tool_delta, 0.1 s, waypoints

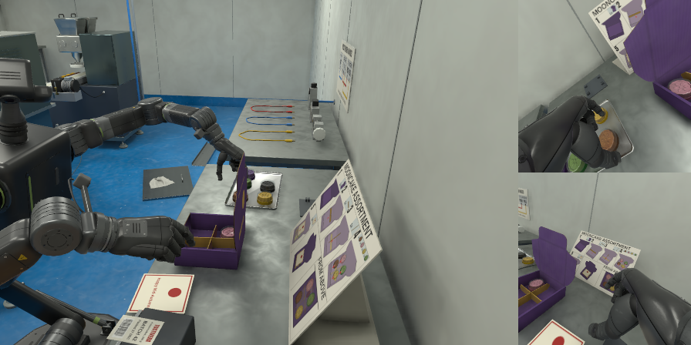R -169 444 596, 22 85 47, 94 -31 11, 48, tips 15 4 125, 15 90 126, 6 44 74, -10 41 66, -21 39 60. L -81 547 1138, 1 99 -11, -99 2 16, 49, tips 15 -3 124, 15 -90 125, 6 -44 74, -10 -40 66, -21 -39 60. Base. Camera 656, 1 42 91, 100 -2 0

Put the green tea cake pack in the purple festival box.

R501500500499500499501t500500500m501500500r500500500l500500498 L414492494503517476499t500499500i500500500m500500500r500500500l500500500 B500500500
